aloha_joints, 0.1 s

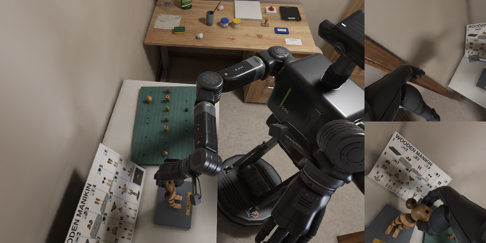R joints 92 -1 -86 63 50 -96 92, 598 20 272, 5 -3 -100, 85 -52 6, 32, tips 15 21 124, 24 68 125, 7 68 125, -10 43 56, -22 42 51. L joints 125 47 -79 99 81 -116 74, 434 265 527, 0 0 -100, -87 -50 0, 96, tips 15 12 123, 21 -106 124, 4 -106 125, -13 -107 122, -28 -104 102. Torso joints 384. Base. Camera 649 271 1050, -22 -51 -83, -91 41 -1
[2.175, 0.813, -1.378, 1.730, 1.419, -2.016, 1.290, 1.00, 0.015, 0.012, 0.123, 0.021, -0.106, 0.124, 0.004, -0.106, 0.125, -0.013, -0.107, 0.122, -0.028, -0.104, 0.102, 1.611, -0.019, -1.509, 1.092, 0.870, -1.680, 1.600, 0.34, 0.015, 0.021, 0.124, 0.024, 0.068, 0.125, 0.007, 0.068, 0.125, -0.010, 0.043, 0.056, -0.022, 0.042, 0.051, 0.384, 0.000, 0.000, 0.000]

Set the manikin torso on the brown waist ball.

[2.175, 0.813, -1.378, 1.730, 1.419, -2.016, 1.290, 1.00, 0.015, 0.012, 0.123, 0.021, -0.106, 0.124, 0.004, -0.106, 0.125, -0.013, -0.107, 0.122, -0.028, -0.104, 0.102, 1.600, -0.020, -1.513, 1.088, 0.863, -1.678, 1.608, 0.19, 0.017, 0.039, 0.120, 0.023, 0.059, 0.123, 0.006, 0.059, 0.122, -0.010, 0.044, 0.055, -0.021, 0.042, 0.051, 0.384, 0.000, 0.000, 0.000]
